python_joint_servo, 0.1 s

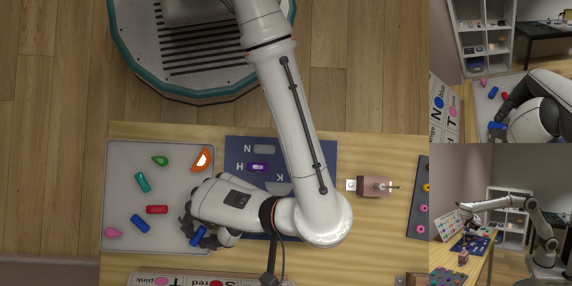R joints -10 29 74 -83 116 121, 686 -94 47, 39 -38 -84, -70 -71 0, 3, tips 22 48 176, 23 81 178, 10 64 89, -15 60 80, -31 59 72. Torso joints 285. Base. Camera 579 -42 1011, -7 1 -100, 15 99 0
arm.servo_j([-0.180, 0.510, 1.297, -1.449, 2.018, 2.119])
arm.gripper.move(0.003)
arm.move_thumb(0.022, 0.048, 0.176)
arm.move_index(0.023, 0.081, 0.178)
arm.move_middle(0.010, 0.064, 0.089)
arm.move_ring(-0.015, 0.060, 0.080)
arm.move_little(-0.031, 0.059, 0.072)
torso.move(0.285)
base.move(0.000, 0.000, 0.000)

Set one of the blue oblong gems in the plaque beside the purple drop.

arm.servo_j([-0.190, 0.458, 1.345, -1.447, 1.967, 2.102])
arm.gripper.move(0.000)
arm.move_thumb(0.022, 0.058, 0.174)
arm.move_index(0.024, 0.073, 0.175)
arm.move_ring(-0.015, 0.061, 0.079)
arm.move_little(-0.030, 0.059, 0.073)
